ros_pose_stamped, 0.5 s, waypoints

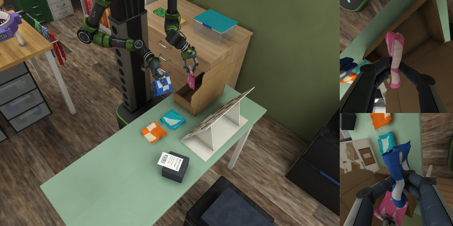R 382 -162 186, 56 2 -83, -82 12 -56, 0, tips 0 -7 143, 12 9 146, -12 9 145. L 458 22 206, 33 -3 -94, 66 72 21, 0, tips 0 10 147, 12 -7 148, -12 -6 148. Base. Camera 1191 -918 1204, -44 46 -77, 70 71 2
right_pose: {position: {x: 0.3817, y: -0.1622, z: 0.1864}, orientation: {x: -0.635, y: 0.713, z: -0.187, w: 0.229}}
right_gripper: {position: 0.0000}
right_thumb: {thumb_x: 0.0000, thumb_y: -0.0066, thumb_z: 0.1432}
right_index: {index_x: 0.0115, index_y: 0.0090, index_z: 0.1457}
right_middle: {middle_x: -0.0115, middle_y: 0.0086, middle_z: 0.1453}
left_pose: {position: {x: 0.4582, y: 0.0219, z: 0.2062}, orientation: {x: 0.368, y: 0.915, z: 0.050, w: 0.160}}
left_gripper: {position: 0.0000}
left_thumb: {thumb_x: 0.0000, thumb_y: 0.0095, thumb_z: 0.1468}
left_index: {index_x: 0.0115, index_y: -0.0068, index_z: 0.1476}
left_middle: {middle_x: -0.0115, middle_y: -0.0061, middle_z: 0.1480}
base: {forward: 0.0000, left: 0.0000, turn_left: 0.000}

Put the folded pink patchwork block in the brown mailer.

right_pose: {position: {x: 0.3819, y: -0.1622, z: 0.1862}, orientation: {x: -0.635, y: 0.713, z: -0.187, w: 0.229}}
right_thumb: {thumb_x: 0.0000, thumb_y: 0.0012, thumb_z: 0.1399}
right_index: {index_x: 0.0115, index_y: 0.0023, index_z: 0.1432}
right_middle: {middle_x: -0.0115, middle_y: 0.0016, middle_z: 0.1423}
left_pose: {position: {x: 0.5219, y: -0.0261, z: 0.1938}, orientation: {x: 0.154, y: 0.979, z: -0.111, w: 0.077}}
left_thumb: {thumb_x: 0.0000, thumb_y: -0.0084, thumb_z: 0.1383}
left_index: {index_x: 0.0115, index_y: 0.0054, index_z: 0.1420}
left_middle: {middle_x: -0.0115, middle_y: 0.0079, middle_z: 0.1411}
